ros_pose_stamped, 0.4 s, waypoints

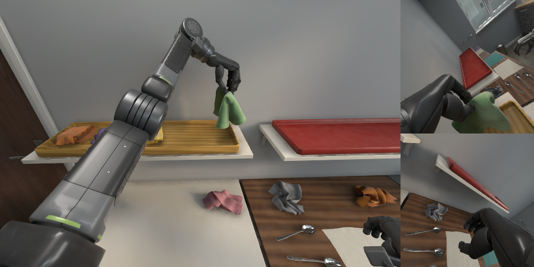R 452 -241 301, 34 0 -94, 94 0 34, 30, tips 15 24 124, 21 69 125, 4 69 125, -12 70 121, -28 72 110. L 631 205 573, 11 -18 -98, -49 85 -21, 3, tips 17 -33 124, 21 -50 126, 5 -52 127, -12 -47 122, -28 -49 109. Base. Head 27 30. Camera 73 40 731, 77 39 -50, 45 -89 0
right_pose: {position: {x: 0.4515, y: -0.2406, z: 0.3014}, orientation: {x: 0.698, y: 0.695, z: 0.122, w: 0.122}}
right_gripper: {position: 0.0305}
right_thumb: {thumb_x: 0.0150, thumb_y: 0.0239, thumb_z: 0.1245}
right_index: {index_x: 0.0210, index_y: 0.0694, index_z: 0.1252}
right_middle: {middle_x: 0.0040, middle_y: 0.0695, middle_z: 0.1254}
right_ring: {ring_x: -0.0123, ring_y: 0.0700, ring_z: 0.1213}
right_little: {little_x: -0.0275, little_y: 0.0720, little_z: 0.1095}
left_pose: {position: {x: 0.6309, y: 0.2045, z: 0.5730}, orientation: {x: -0.256, y: 0.961, z: -0.101, w: 0.028}}
left_gripper: {position: 0.0034}
left_thumb: {thumb_x: 0.0169, thumb_y: -0.0328, thumb_z: 0.1239}
left_index: {index_x: 0.0211, index_y: -0.0504, index_z: 0.1256}
left_middle: {middle_x: 0.0053, middle_y: -0.0521, middle_z: 0.1265}
left_ring: {ring_x: -0.0123, ring_y: -0.0473, ring_z: 0.1220}
left_little: {little_x: -0.0275, little_y: -0.0486, little_z: 0.1093}
base: {forward: 0.0000, left: 0.0000, turn_left: 0.000}
head: {pan: 0.471, tilt: 0.524}

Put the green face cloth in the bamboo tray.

right_pose: {position: {x: 0.4515, y: -0.2405, z: 0.3014}, orientation: {x: 0.698, y: 0.695, z: 0.122, w: 0.121}}
right_gripper: {position: 0.0307}
right_thumb: {thumb_x: 0.0153, thumb_y: 0.0239, thumb_z: 0.1242}
right_index: {index_x: 0.0209, index_y: 0.0702, index_z: 0.1251}
right_middle: {middle_x: 0.0039, middle_y: 0.0694, middle_z: 0.1254}
right_ring: {ring_x: -0.0123, ring_y: 0.0701, ring_z: 0.1214}
right_little: {little_x: -0.0275, little_y: 0.0724, little_z: 0.1090}
left_pose: {position: {x: 0.6360, y: 0.2190, z: 0.5148}, orientation: {x: -0.241, y: 0.959, z: -0.145, w: 0.035}}
left_gripper: {position: 0.0000}
left_thumb: {thumb_x: 0.0189, thumb_y: -0.0618, thumb_z: 0.1116}
left_index: {index_x: 0.0188, index_y: -0.0316, index_z: 0.1167}
left_middle: {middle_x: 0.0050, middle_y: -0.0417, middle_z: 0.1207}
left_ring: {ring_x: -0.0122, ring_y: -0.0477, ring_z: 0.1218}
left_little: {little_x: -0.0277, little_y: -0.0493, little_z: 0.1093}
base: {forward: 0.0001, left: -0.0001, turn_left: 0.000}
